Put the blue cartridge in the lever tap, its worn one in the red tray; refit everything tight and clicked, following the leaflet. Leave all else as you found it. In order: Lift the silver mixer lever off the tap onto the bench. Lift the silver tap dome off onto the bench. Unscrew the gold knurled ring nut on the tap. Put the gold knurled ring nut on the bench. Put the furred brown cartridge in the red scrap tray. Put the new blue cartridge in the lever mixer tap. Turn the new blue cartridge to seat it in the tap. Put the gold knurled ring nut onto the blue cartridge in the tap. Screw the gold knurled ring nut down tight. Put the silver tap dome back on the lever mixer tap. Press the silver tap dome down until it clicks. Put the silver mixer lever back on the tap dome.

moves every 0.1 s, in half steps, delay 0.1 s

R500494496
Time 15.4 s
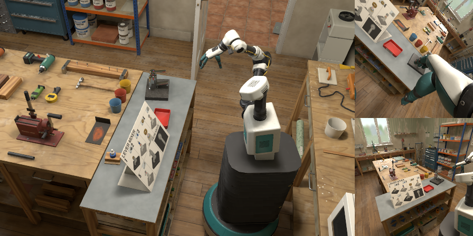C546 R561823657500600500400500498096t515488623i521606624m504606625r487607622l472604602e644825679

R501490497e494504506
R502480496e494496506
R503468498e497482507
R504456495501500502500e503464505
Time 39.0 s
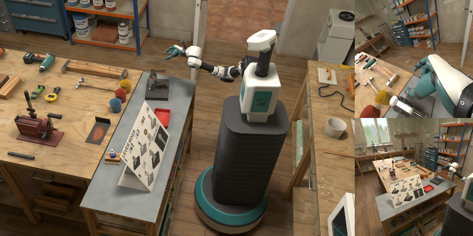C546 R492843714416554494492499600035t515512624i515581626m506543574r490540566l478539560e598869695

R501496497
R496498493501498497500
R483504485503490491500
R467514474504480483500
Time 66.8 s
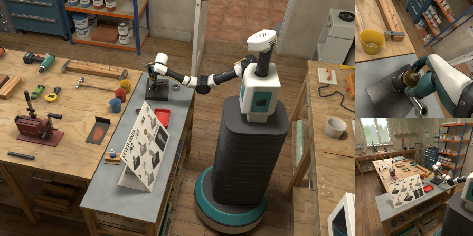C546 R470874698499600499464501593055t516512624i523581625m507581625r490541566l479539559e552858655

R502494496502586499500t499505500i500495500m500495500
R502496496502564499500
Rt500505500i500495500m500495500
R503494498500494500500t500504500i500496500m500496500
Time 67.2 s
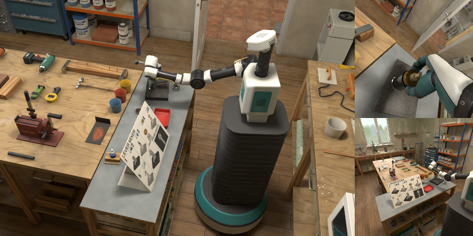C546 R470874698500600500517500598047t515515625i523577625m507577625r490541566l479539559e542843651

R503496498500456500500t501507499m500497499
R503496498500428500500t502521495i499490498m499490497r500500498l500500498
R503496498500410500500t502534490i499483496m499484495r500500497
R502496499500396500500t502531491m500485495r500500497l501500497
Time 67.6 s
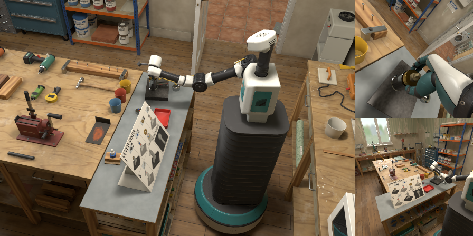C546 R470874697500600500484500599042t516518624i523576625m506575625r490541564l479539558e546850651

R502496499498386501500t501529492r500500497
R502496499498382501500t500526494i498486498m500487497r500500497l501500498
R502496499498382501500t500521495i498488498m500489497r500500497l500500498
R502496496500382500500t499517497i499491499m500491498r500500497l500500498
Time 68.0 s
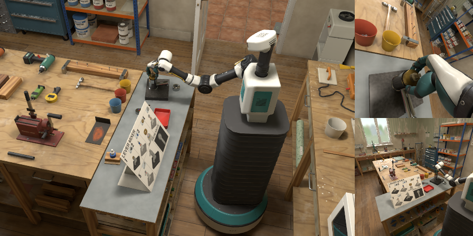C546 R470874698501600500418501558042t516518624i524576625m506575625r490541561l479539555e557862660

R502496496498380501500t499513498i499493499m500494499l500500498
R502496496498382501500t499510498i499494499m500495499r500501497l500501498
R503496498498386501500t500508499i499495499m500495499l500501498
R503496498498398501500t500510499i500494499
